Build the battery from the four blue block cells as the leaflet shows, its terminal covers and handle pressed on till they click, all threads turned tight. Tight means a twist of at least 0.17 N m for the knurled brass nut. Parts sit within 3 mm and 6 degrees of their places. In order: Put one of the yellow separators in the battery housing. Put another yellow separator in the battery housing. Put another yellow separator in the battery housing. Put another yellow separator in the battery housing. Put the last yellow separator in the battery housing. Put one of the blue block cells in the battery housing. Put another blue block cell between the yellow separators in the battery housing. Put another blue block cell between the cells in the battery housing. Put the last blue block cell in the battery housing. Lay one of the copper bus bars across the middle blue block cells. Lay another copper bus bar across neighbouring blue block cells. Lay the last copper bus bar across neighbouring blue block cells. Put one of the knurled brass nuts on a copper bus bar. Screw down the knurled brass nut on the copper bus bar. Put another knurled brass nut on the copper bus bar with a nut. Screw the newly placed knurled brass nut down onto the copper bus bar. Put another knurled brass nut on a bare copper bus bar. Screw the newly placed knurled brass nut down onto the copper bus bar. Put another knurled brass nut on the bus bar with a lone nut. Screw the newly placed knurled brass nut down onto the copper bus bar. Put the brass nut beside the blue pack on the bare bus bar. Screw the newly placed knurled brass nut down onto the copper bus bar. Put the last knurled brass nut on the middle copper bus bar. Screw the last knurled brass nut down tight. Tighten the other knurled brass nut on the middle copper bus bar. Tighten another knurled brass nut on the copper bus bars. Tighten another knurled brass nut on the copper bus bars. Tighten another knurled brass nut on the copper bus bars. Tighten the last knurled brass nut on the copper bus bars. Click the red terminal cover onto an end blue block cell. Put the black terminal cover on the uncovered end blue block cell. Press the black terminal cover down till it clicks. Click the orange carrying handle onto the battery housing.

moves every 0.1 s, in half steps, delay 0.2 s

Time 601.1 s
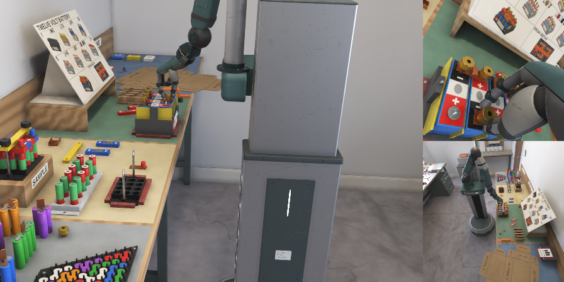C522 R467621653501600501413500549003t506534624i525559626m506545569e517484628

Rt511510497i495489496
hold
Rt508512496
Rt503500500i498501500
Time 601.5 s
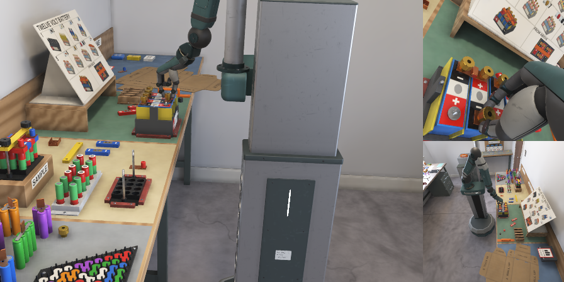C522 R467621653501600501413500549007t512531624i518561626m506545569e517484628

Rt503497500i499504500
Rt502496500i499504500
Rt497497499i502503499
Rt490500500i508500500
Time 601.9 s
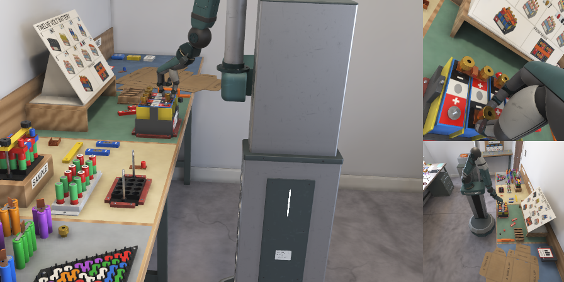C522 R467621653501600501413501549011t517529624i515564626m506545569e517484628

Rt486504500i513496500
Rt487506500i512494500
Rt494508499i505493499
Rt502510499i498491498
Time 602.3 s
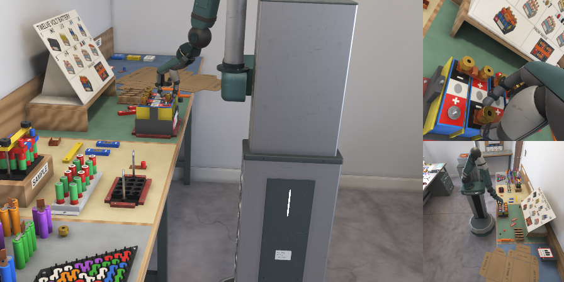C522 R468621653501600501413501549010t505529624i526563626m506545569e517484628

Rt508512498i494488497
Rt511507500
hold
Rt509506499i495492497
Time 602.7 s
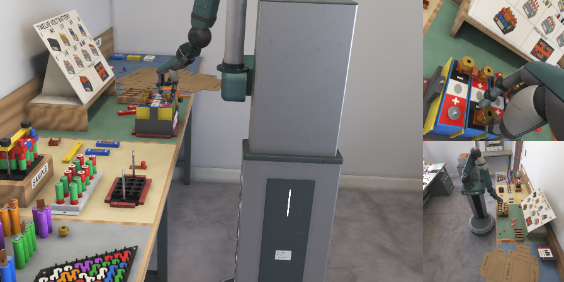C522 R467621653501600501413500549000t504536624i527557625m506545569e517484628

Rt510507498
Rt511507497i494492496
Rt511508497i494491496
Rt511509497i494490496
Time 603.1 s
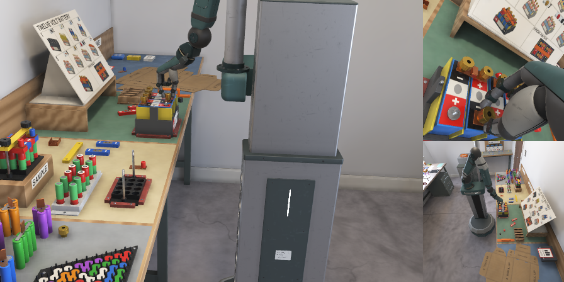C522 R467621653501600501413500549003t506534624i525558626m506545569e517484628

Rt511511496i496489496
hold
Rt504500500i498500500
Rt503498500i499502500
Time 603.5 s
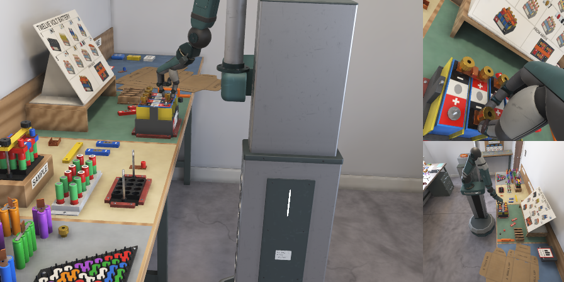C522 R467621653501600501413500549007t514531624i517561626m506545569e517484628

Rt502496500i499504500
Rt499496500i500503500
Rt493498500i506501500
Rt487502500i511498500
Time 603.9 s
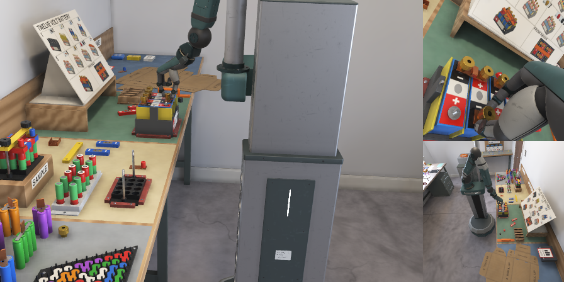C522 R467621653501600501413501549012t517528624i515564626m506545569e517484628

Rt486506500i513494500
Rt491508499i509493499
Rt499509499i501492498
Rt506511499i495489497
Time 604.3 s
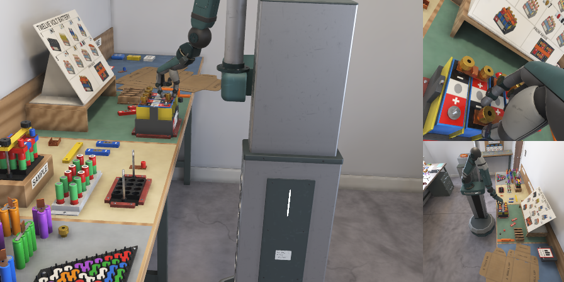C522 R468621653501600501413501549009t503530624i528562626m506545569e517484628

Rt509511499i493488497
Rt510507500i495491498
Rt509506499
Rt510507498i495492496
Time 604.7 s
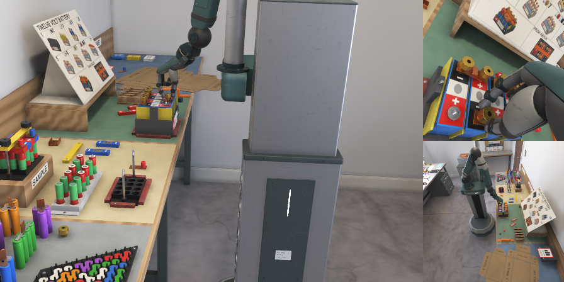C522 R467621653501600501413500549000t504536624i527557626m506545569e517484628

Rt510507498
Rt511508497i494491496
Rt512509497i495490496
Ri495490496
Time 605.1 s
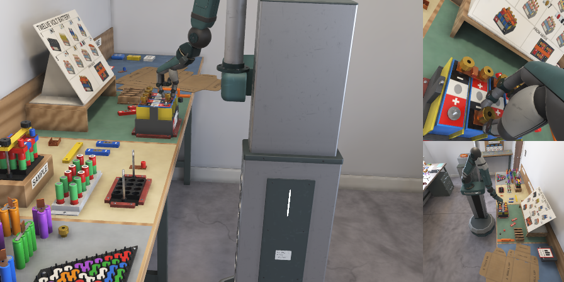C522 R467621653501600501413500549003t506534624i524559626m506545569e517484628

Rt510511496
hold
Rt504499500i498501500
Rt502496500i498504500
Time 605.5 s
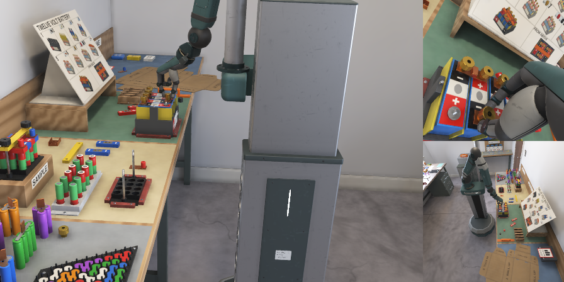C522 R467621653501600501413500549007t514531624i517562626m506545569e517484628

Rt501496500
Rt496497500i504502500
Rt489500500i509499500
Rt486505500i513496500
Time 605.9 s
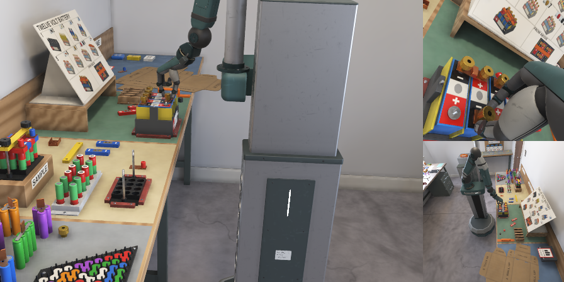C522 R468621653501600501413501549013t517527624i515565626m506545569e517484628

Rt488507500i511494500
Rt496508499i505493499
Rt504510499i497490498
Rt509512498i494488496
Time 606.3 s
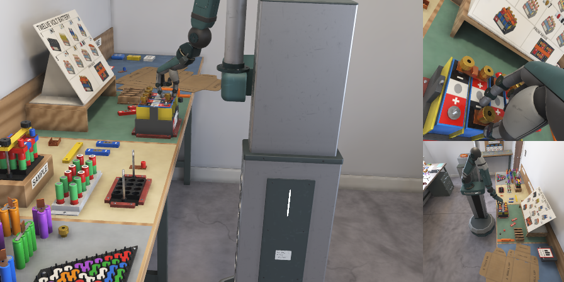C522 R468621653501600501413501549006t502532624i529561626m506545569e517484628

Rt510507499i494491497
hold
Rt509506499i495492497
Rt510507498i495491496
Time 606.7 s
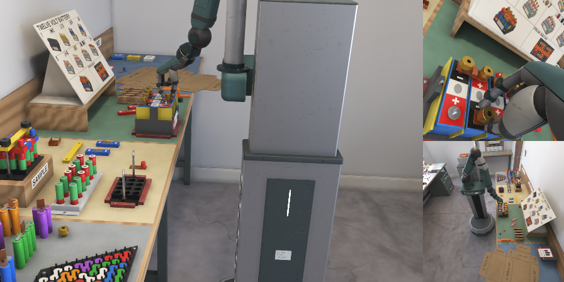C522 R467621653501600501413500549000t505536624i527557626m506545569e517484628

Rt511508497i495491496
Rt511509497i494491496
Rt511510497i495490496
Rt510511496i496489496
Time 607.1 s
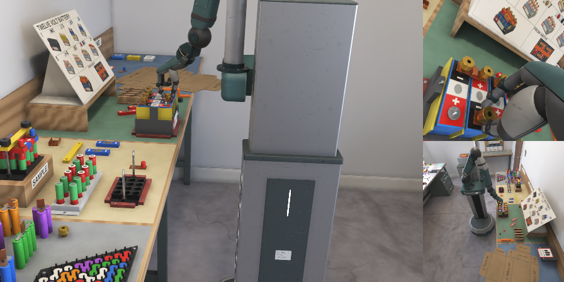C522 R467621653501600501413500549005t508533624i523560626m506545569e517484628

Rt509512496
Rt504500500i498500500
Rt503497500i499503500
Rt502496500i499504500
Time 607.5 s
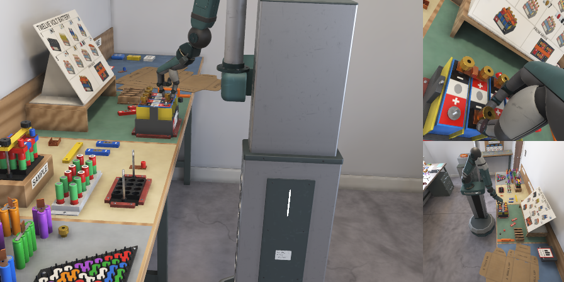C522 R467621653501600501413500549008t515531624i516562626m506545569e517484628

Rt498497499i501503499
Rt491499500i506501500
Rt486503500i512497500
Rt486506500i512494500
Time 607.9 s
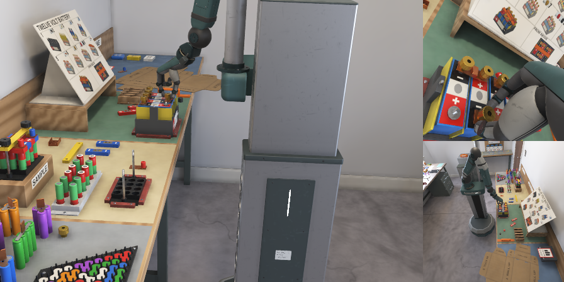C522 R468621653501600501413501549013t516527624i516565625m506545569e517484628

Rt492507500i507493500
Rt501509499i500491498
Rt508512499i495488497
Rt509511498i494488496
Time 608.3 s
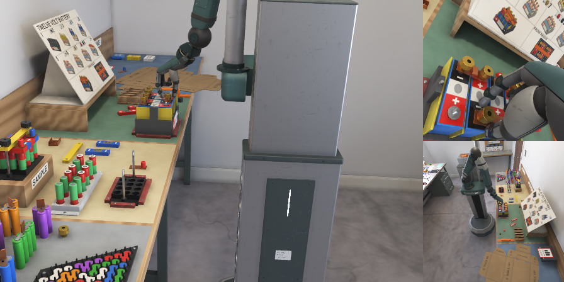C522 R467621653501600501413501549004t501533624i529559626m506545569e517484628

Rt510507499i495491497
Ri495492497
Rt510506499i495492497
Rt510507498i494492497
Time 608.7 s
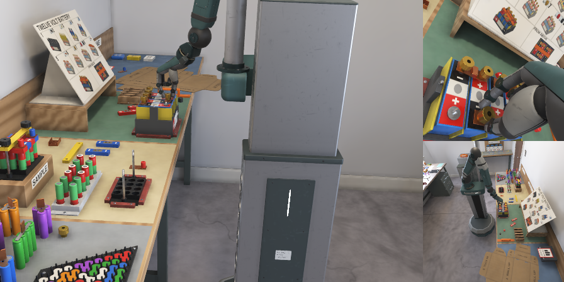C522 R467621653501600501413500549000t505536624i527557626m506545569e517484628

Rt511508497i494491496
Rt512509497i495490496
Rt511511496i496489496
hold
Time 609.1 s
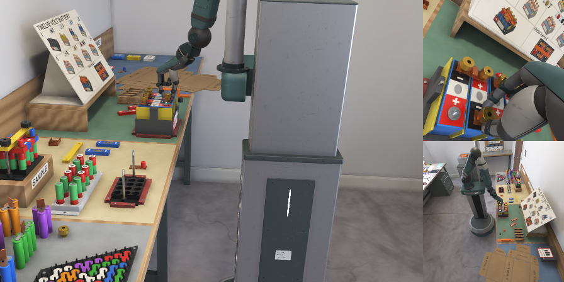C522 R467621653501600501413500549005t508533624i522560626m506545569e517484628

Rt508513496
Rt503498500i498502500
Rt502496500i498504500
Rt500496500i500504500
